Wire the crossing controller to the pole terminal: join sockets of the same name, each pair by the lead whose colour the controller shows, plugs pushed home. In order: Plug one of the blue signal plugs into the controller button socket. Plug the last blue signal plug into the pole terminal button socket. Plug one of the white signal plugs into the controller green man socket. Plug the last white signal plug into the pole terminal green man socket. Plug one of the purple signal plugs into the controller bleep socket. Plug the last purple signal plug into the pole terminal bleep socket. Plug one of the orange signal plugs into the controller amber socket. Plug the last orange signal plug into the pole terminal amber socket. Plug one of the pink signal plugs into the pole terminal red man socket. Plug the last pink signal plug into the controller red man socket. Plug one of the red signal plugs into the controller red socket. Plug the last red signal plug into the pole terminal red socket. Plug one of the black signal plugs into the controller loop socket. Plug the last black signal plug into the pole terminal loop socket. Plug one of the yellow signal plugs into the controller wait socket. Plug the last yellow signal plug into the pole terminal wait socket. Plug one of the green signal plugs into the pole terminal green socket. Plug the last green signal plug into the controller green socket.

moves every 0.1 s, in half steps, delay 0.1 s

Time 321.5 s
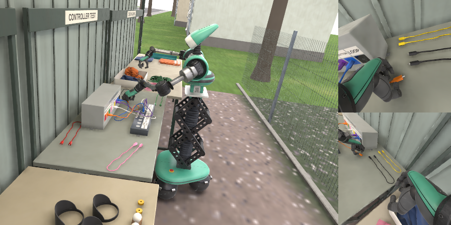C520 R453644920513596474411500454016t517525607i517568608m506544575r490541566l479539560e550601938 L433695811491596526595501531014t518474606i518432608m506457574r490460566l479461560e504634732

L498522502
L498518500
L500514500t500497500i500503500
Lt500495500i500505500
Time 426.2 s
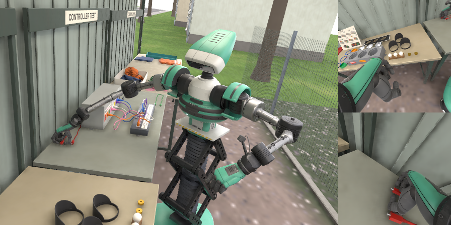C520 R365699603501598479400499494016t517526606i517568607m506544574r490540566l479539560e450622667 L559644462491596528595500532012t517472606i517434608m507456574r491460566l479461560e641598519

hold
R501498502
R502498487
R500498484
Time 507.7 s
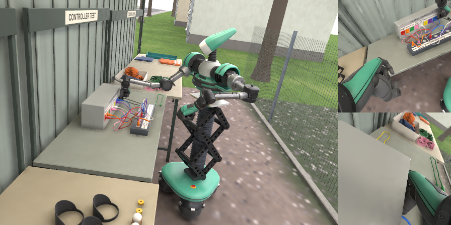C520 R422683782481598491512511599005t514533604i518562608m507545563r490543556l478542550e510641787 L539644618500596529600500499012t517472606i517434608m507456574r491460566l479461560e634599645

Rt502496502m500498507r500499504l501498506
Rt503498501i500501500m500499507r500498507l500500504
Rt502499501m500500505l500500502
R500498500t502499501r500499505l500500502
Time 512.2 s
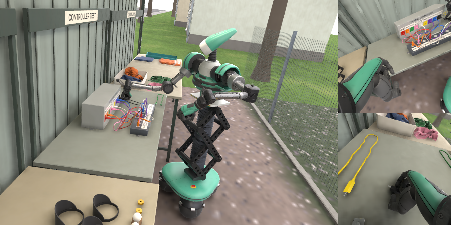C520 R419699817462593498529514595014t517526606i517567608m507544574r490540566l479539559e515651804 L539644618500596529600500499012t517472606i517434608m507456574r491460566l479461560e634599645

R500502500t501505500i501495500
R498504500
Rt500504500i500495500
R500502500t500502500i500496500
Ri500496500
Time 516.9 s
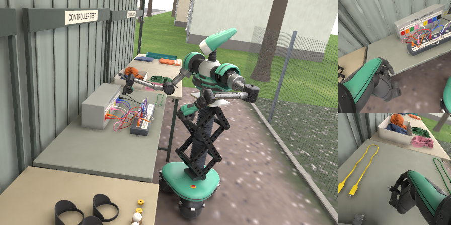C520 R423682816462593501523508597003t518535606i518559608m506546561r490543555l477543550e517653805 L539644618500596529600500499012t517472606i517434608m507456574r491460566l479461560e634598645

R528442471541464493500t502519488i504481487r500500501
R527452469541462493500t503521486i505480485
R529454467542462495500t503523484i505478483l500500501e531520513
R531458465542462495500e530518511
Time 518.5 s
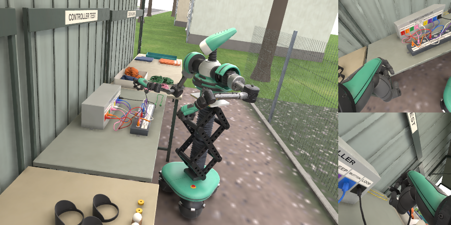C520 R449653784441562552438424519002t518535606i518559608m506546562r490543556l478542551e536663825 L539644618500596529600500499012t517472606i517434608m507456574r491460566l479461560e634598645

R535494454541464493500t503523485i506477482e497488541
R533496456542462495500e493484544
R534498458540462496500t502521487i505479484e495484543
R534502458538464494500t502520487e494482539
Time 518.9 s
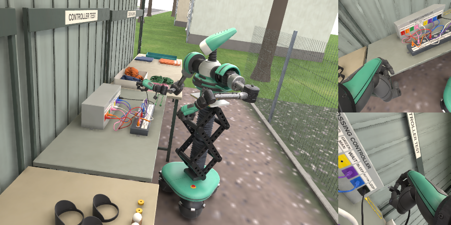C520 R456651775429548551435427479002t518535606i518559608m506546562r490543556l478542551e536660834 L539644618500596529600500499012t517472606i517434608m507456574r491460566l479461560e634599645

R534502460539464494500t501518489i504481486e492480538
R532502462540462496500t502518489
R533506464540462496500t502521487i505479484
R531508467539464494500t503523485i505477482
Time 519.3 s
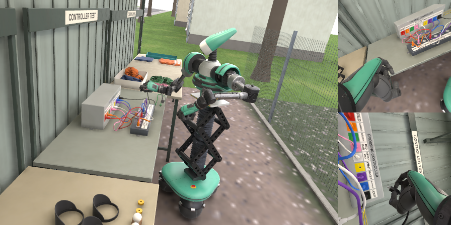C520 R462651766418537543443441443003t518535606i519559608m506546562r490543556l478542551e535656842 L539644618500596529600500499012t517472606i517434608m507456574r491460566l479461560e634598645

R532510471539464494500t502521487i504479484
R530510473539462494500t502518489i505481486
R530510475539462494500t502520487i505479484
R529510479540462496500t503523485i506477481
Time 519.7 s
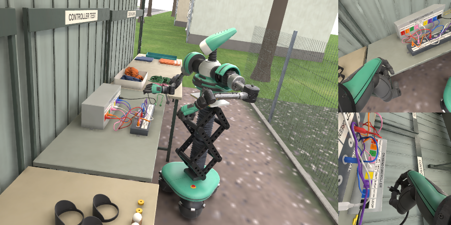C520 R469653759410530530460464416003t518535606i518559608m506546562r490543556l478542551e532651849 L539644618500596529600500499012t517472606i517434608m507456574r491460566l479461560e634598645

R529514481540464496500
R534524482534470495500
R536530484526476496500
R527534490514486498500t502521487i505478483
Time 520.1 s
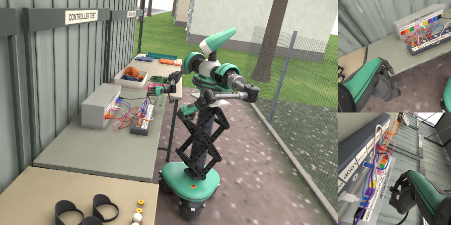C520 R475657755405527515481489403002t518535606i518559608m506546562r490543556l478542551e528644856 L539644618500596529600500499012t517472606i517434608m507456574r491460566l479461560e634598645

R513530496t501517490i504482486m500500499r500500499l500500499
R504520499t501513494i504485490m500500498r500501498
Rt500509496i502488492m500500499r500501499
Rl501500500
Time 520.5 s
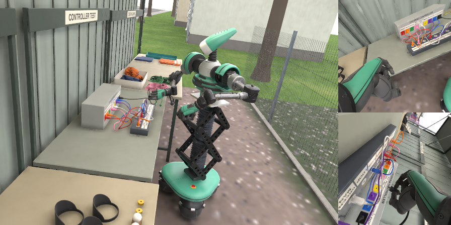C520 R478662754405527513485493401003t518534606i518559608m506546561r490544555l477542550e529644856 L539644618500596529600500499012t517472606i517434608m507456574r491460566l479461560e634598645

Rm500500501r500500501
hold
hold
R498510500506504501500
R498524498511506504500e501516482
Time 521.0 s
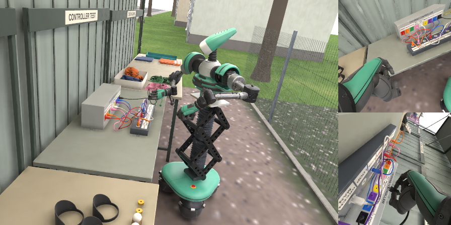C520 R478662754405527513485493401003t518534606i518559608m506546562r490544555l478542550e529644856 L539644618500596529600500499012t517472606i517434608m507456574r491460566l479461560e634598645

R497538496511508506500e504522477
R498546498511508506500
R498550498
R496546501
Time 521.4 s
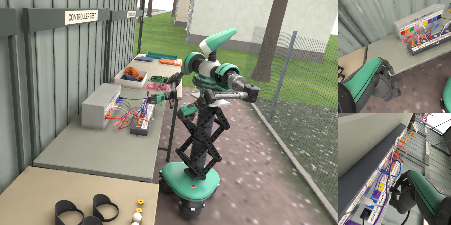C520 R477670754405522520479500402003t518534606i518559608m506546562r490544555l478542550e530648852 L539644618500596529600500499012t517472606i517434608m507456574r491460566l479461560e634598645

R492536501
R486524502
R480514501
R478508502t501513493i502488494m500499501r500499500l500500501
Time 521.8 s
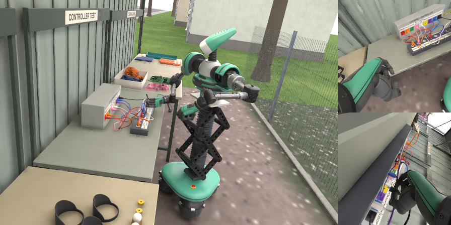C520 R475677754405522520479500402003t518534606i518559608m506546562r490544555l478542550e531650851 L539644618500596529600500499012t517472606i517434608m507456574r491460566l479461560e634598645

R480504501
R482502501
hold
R496500501
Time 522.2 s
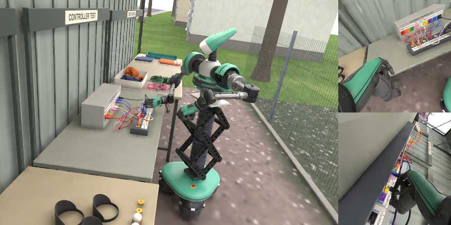C520 R471678754405522520479500402002t518534606i518559608m506545563r490543556l478542551e530649851 L539644618500596529600500499012t517472606i517434608m507456574r491460566l479461560e634598645

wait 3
R500504500
R500508500502500498500
R500512500
R500512500502502498500
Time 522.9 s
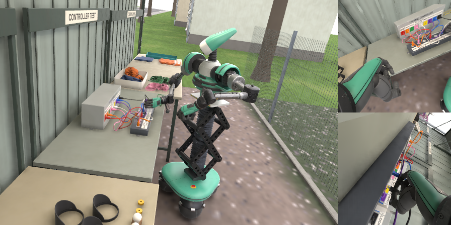C520 R471679754405522520479500402002t518534606i518559608m506545563r490543556l478542551e530649851 L539644618500596529600500499012t517472606i517434608m507456574r491460566l479461560e634598645

R500512500
R500510500t501515492i503485491
R500510502t502518490i504483489
R500510502t502520488i504481487
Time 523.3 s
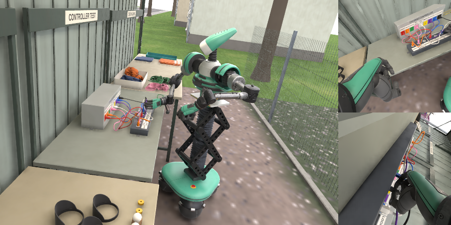C520 R471681754405523521478501402002t518534606i518559608m506545563r490543556l478542551e531650850 L539644618500596529600500499012t517472606i517434608m507456574r491460566l479461560e634598645

R500512502t503523486i505479485
R500512502t503525483i505477483
R500512502t504526482i506476481
hold
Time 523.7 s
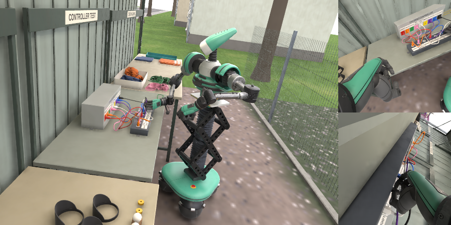C520 R471682754405523521478501402002t517535606i518559608m506545563r490543556l478542551e531650850 L539644618500596529600500499012t517472606i517434608m507456574r491460566l479461560e634598645

hold
hold
R501512504
R501516504
R501522506
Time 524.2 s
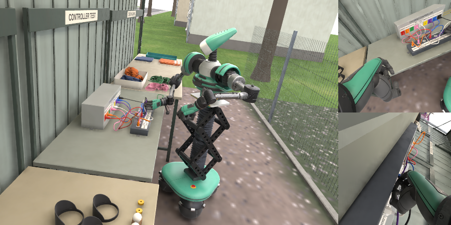C520 R471682754405523521478500402002t517535606i518559608m506545563r490543556l478542551e531650850 L539644618500596529600500499012t517472606i517434608m507456574r491460566l479461560e634598645

R501528508
R501530508
R502526510
R502526510
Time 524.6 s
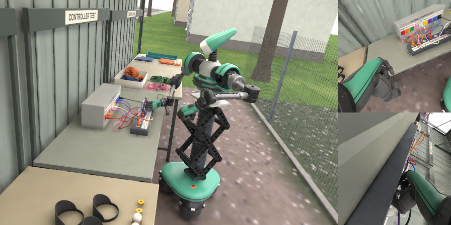C520 R471684754405522521479500402002t516536606i518560609m506545563r490543556l478542551e532651850 L539644618500596529600500499012t517472606i517434608m507456574r491460566l479461560e634598645

hold
hold
R499508504t505522484i505476483m500500501r500500501l501499501
R498494500t504511494i503487491m500499505r500499504l500500502
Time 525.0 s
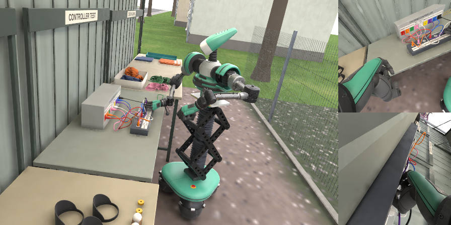C520 R471684754405523521479499402001t515536606i518560609m506545563r490543556l478542551e532651850 L539644618500596529600500499012t517472606i517434608m507456574r491460566l479461560e634598645

R498492500t502498500i500501498m500499509r500497508l501497505
R498492500t501492500i499506499m500501508r500498505l501498504
Rt500491500i499507499m500500506l500499503
Rt500492501i499507501m500500502r500500502l500500502
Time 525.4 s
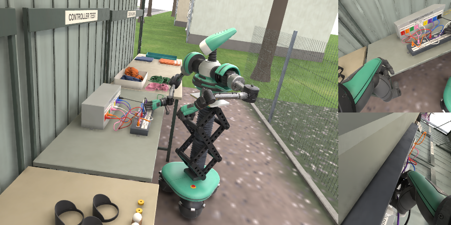C520 R471683754405523521478501402007t518532606i518562607m506544571r490540562l478540556e531650850 L539644618500596529600500499012t517472606i517434608m507456574r491460566l479461560e634599645

Rt500497500m500500502
Rt500501500i499505501m500500501r500500502l501500502
Rt500501500r500500502
Ri499504501r500500502l500500502
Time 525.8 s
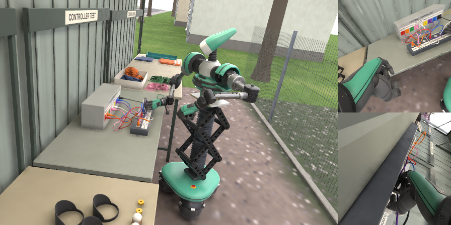C520 R471683755405523521478501402013t518527607i518566607m506544574r490540564l479540558e531650850 L539644618500596529600500499012t517472606i517434608m507456574r491460566l479461560e634598645

R502500498
R510496496
R518486497500500498500
R528468496495504495500i499503501l501499500e500498502
R532450497488508490500
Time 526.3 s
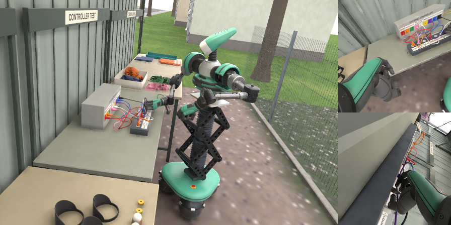C520 R472681754405524521479501402013t518528607i517568608m506544574r490540566l478540559e532650850 L539644618500596529600500499012t517472606i517434608m507456574r491460566l479461560e634598645

R522432496479516483500i500500501
R504420499472522476500i500497500
R484414503467526473500
R471416507467526473500
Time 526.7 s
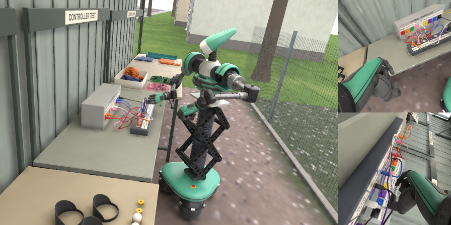C520 R476667754413541527466489407014t518527607i517568609m506544574r490540566l479539559e532652848 L539644618500596529600500499012t517472606i517434608m507456574r491460566l479461560e634598645

R463426510472522476500i500499499
R463438510477518481500
R471456507482514487500e480502479
R481472505489510492500
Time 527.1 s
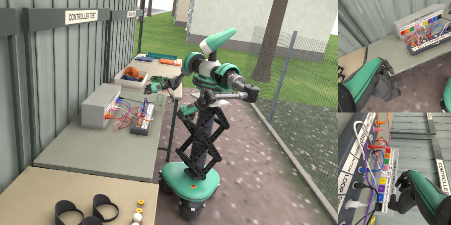C520 R471654756424558529452479415013t518528607i517567608m506544574r490540566l479539559e529653843 L539644618500596529600500499012t517472606i517434608m507456574r491460566l479461560e634598645

R490486502495504497500
hold
hold
hold
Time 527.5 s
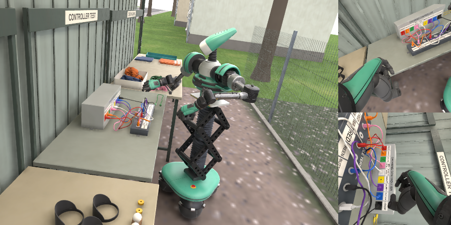C520 R468651756428562529447477418013t518528607i517567608m506544574r490540566l479539559e527653841 L539644618500596529600500499012t517472606i517434608m507456574r491460566l479461560e634599645

hold
B500499501
B501492507
B502479518
B503464531
R493502511 B505453541
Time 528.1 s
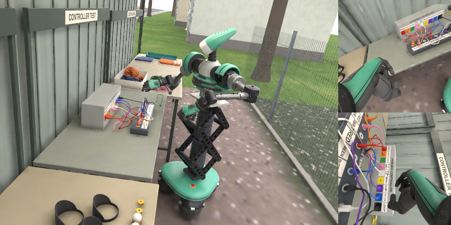C520 R466651755426562527450477416013t518528607i517567608m506544574r490540566l479539559e519653844 L542645619499595530600500503012t517472606i517434608m507456574r491460566l479461560e636599653

B506447546
B506447546
B505453541
B504463533
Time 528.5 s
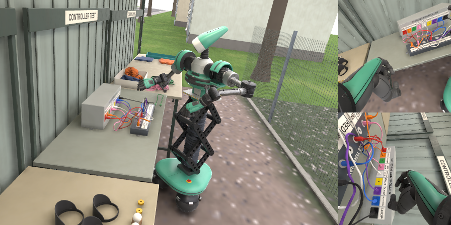C520 R454651758424563517461477411013t518528607i517567608m506544574r490540566l479539559e497653851 L547643633496596529599500516012t517472606i517434608m507456574r491460566l479461560e637599677

B503477521
hold
hold
hold
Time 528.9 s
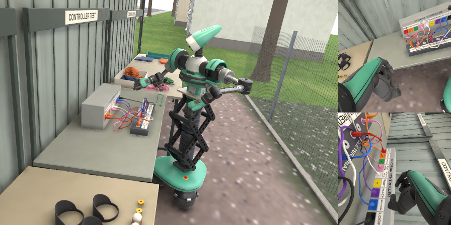C520 R450651757423563513466477409013t518528607i517567608m506544574r490540566l479539559e490653852 L548644637494596528598500521012t517472606i517434608m507456574r491460566l479461560e637599683

R504498498
hold
hold
hold
